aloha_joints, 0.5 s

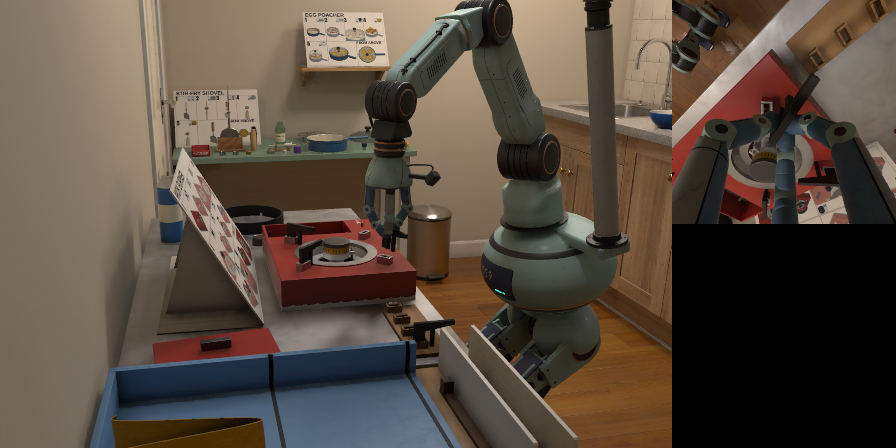R joints -28 18 92 -6 60 18, 433 233 149, 0 0 -100, 98 21 0, 2, tips 0 -12 146, 6 5 144, -4 5 145. Torso joints 180. Base. Camera 917 1371 535, -30 -91 -29, -95 31 0
[-0.495, 0.312, 1.614, -0.101, 1.048, 0.322, 0.01, 0.000, -0.012, 0.146, 0.006, 0.005, 0.144, -0.004, 0.005, 0.145, 0.180, 0.000, 0.000, 0.000]

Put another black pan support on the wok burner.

[-0.278, 0.171, 1.799, -0.058, 0.990, 0.744, 0.08, 0.000, 0.008, 0.134, -0.014, -0.008, 0.128, 0.016, -0.009, 0.127, 0.180, 0.000, 0.000, 0.000]
